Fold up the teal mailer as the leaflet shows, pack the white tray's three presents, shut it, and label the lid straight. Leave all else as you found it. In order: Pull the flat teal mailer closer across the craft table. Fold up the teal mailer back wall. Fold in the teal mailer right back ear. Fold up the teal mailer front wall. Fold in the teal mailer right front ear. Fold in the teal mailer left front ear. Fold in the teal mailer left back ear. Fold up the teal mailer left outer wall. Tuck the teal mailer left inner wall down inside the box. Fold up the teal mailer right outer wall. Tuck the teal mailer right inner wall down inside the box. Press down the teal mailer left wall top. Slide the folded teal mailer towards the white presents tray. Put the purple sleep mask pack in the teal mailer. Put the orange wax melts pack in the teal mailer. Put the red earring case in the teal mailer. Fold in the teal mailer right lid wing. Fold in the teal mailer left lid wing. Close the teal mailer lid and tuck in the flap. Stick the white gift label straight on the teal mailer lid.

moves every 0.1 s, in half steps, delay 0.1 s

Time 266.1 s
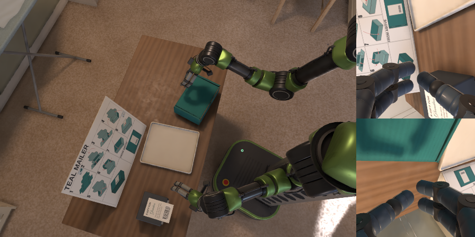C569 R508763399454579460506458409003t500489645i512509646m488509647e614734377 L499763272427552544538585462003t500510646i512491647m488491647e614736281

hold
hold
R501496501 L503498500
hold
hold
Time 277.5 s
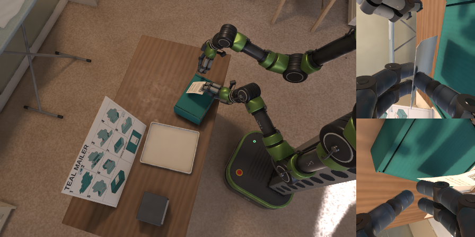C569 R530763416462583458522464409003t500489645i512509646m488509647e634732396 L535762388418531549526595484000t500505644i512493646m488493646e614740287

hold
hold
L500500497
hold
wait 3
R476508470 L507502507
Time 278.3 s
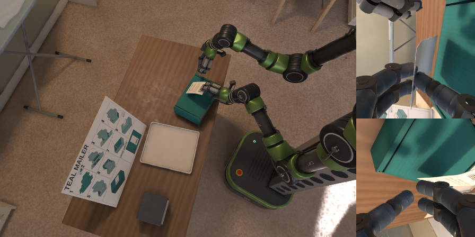C569 R530763417462583458522464409003t500489645i512509646m488509647e634732396 L534762388418531549526595484000t500505644i512493646m488493646e614740287

R455516446500498500500 L513506512
R453514444 L513512512
R470508462 L509520508
L506524503
L506528500
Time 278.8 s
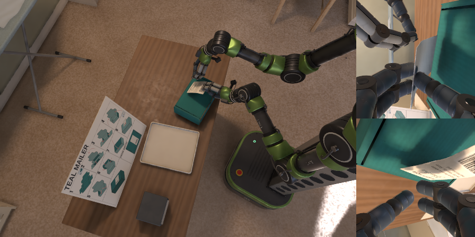C569 R523765409463583458522464410003t500489645i512509646m488509647e630731395 L536765390418531549526595484000t500505644i512493646m488493646e613740288

L510532495
L514534491499500499500
L516534488498500496500t500490496m500512494
L515534489495500493500
L512530492491500483500
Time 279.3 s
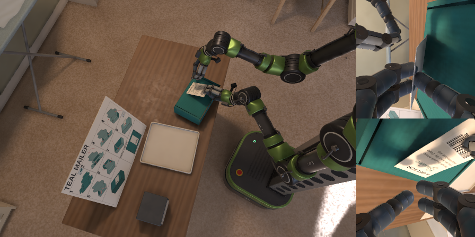C569 R523765409463583458522464410003t500489645i512509646m488509647e630731394 L538771389419532548528595483000t500505644i512493646m488493646e614740286

L510524495486500477500
L507518498483500471500
L504514498483500468500
L503508500486500477500
L503502500
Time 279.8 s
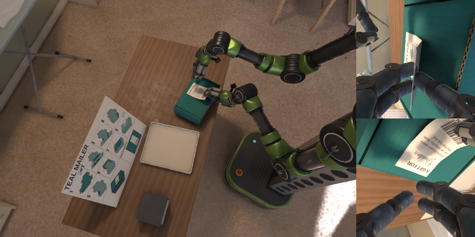C569 R523765409463583458522464410003t500489645i512509646m488509647e630731394 L539776388426550544543587474000t500505644i512493646m488493646e612740291

hold
hold
hold
hold
R502510480
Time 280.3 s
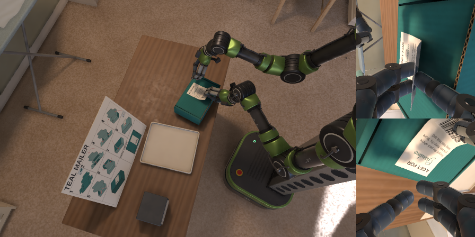C569 R523765409463583458522464410003t500489645i512509646m488509647e630731394 L539776388427553543545585473000t500505644i512493646m488493646e611740292

R501522460
R500534443
R498538439
R499546450
R500552465
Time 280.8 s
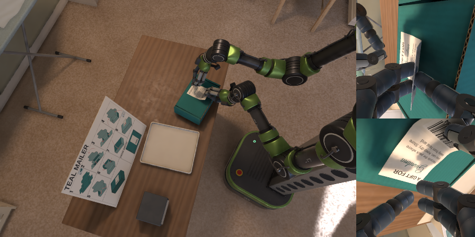C569 R523771400463583458522464410003t500489645i512509646m488509647e632732391 L539776388427553543545585473000t500505644i512493646m488493646e611740292

R502552480
R502544491
R503528497
hold
Rt500499501
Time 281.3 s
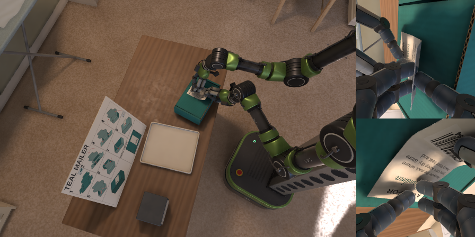C569 R522778398462582458523464409001t500491644i512509646m488509647e632732390 L539776388427553543545585473000t500505644i512493646m488493646e611740292

Rt500498502
Rt500497502
Rt500496503
Rt500495503 Lt500493497i500509496m500509496
Lt500498499i500503499m500503499
Rt500494503 Lt500501500i500499500m500499500
